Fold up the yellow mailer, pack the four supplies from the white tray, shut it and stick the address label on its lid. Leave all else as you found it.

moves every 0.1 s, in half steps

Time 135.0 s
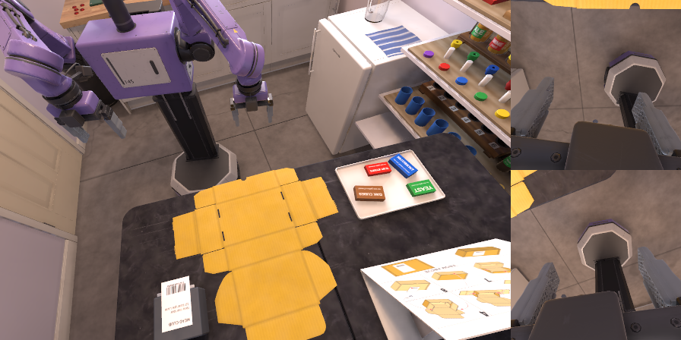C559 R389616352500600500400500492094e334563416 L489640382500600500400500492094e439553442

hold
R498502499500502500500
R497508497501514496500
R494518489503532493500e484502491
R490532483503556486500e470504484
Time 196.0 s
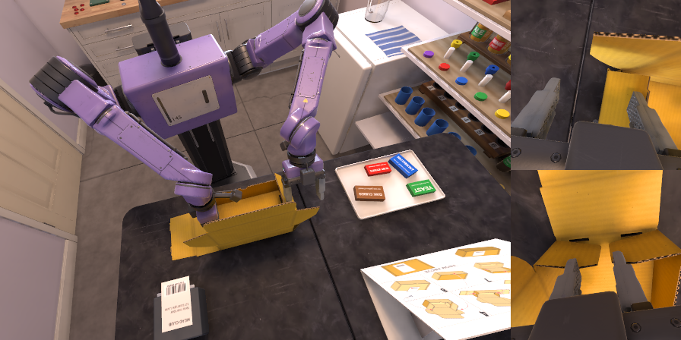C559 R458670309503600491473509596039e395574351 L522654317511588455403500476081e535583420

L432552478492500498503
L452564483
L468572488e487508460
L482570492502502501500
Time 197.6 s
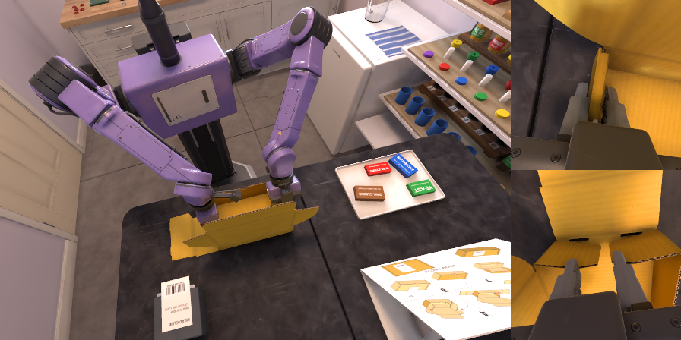C559 R458670309503600491473509596039e395573351 L514680315512585448403499477019e531586407

R497520498 L510526499
L510528499
L510526499
hold
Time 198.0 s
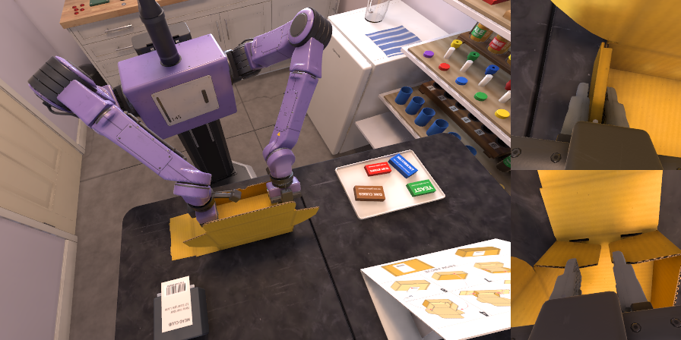C559 R457670309503600491473509596039e395573351 L514682315512584446403499477019e530586406

hold
L511510497
L511504497
L511502497
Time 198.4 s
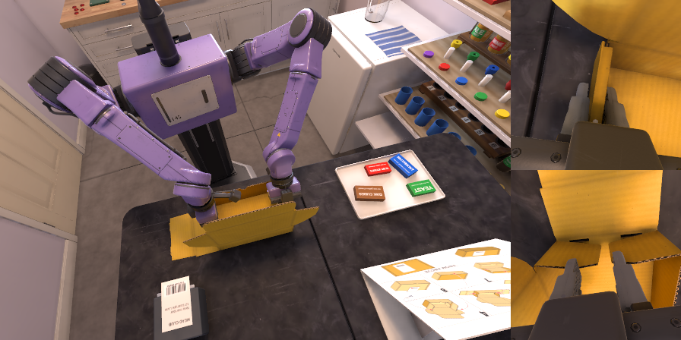C559 R457670309503600491473509596039e395573351 L514683315512584447403499477019e530586406

L511502497499500497491
hold
hold
hold
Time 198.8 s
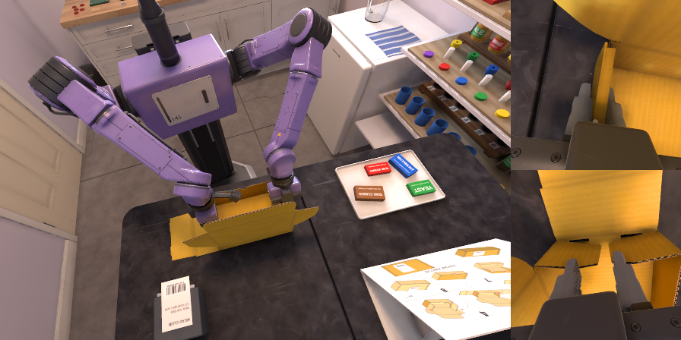C559 R457670309503600491473509596039e395573351 L514683315512584448403500477013e530586406

hold
L507502495498500499496
L507502495498500499504
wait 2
L507508495
L507518495
L507526495
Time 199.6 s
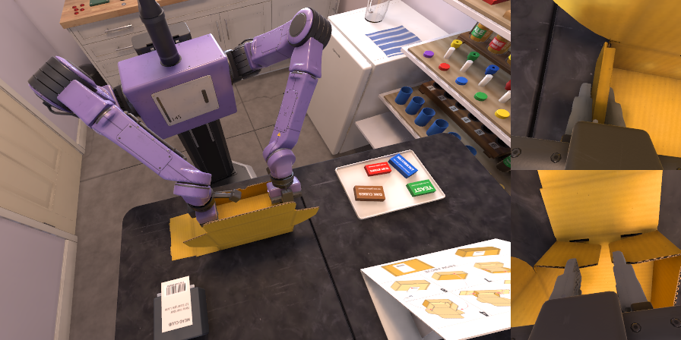C559 R457670309503600491473509596039e395573351 L514683315513584448403500477013e530586406

L507530495
L507532495
L506534497
hold
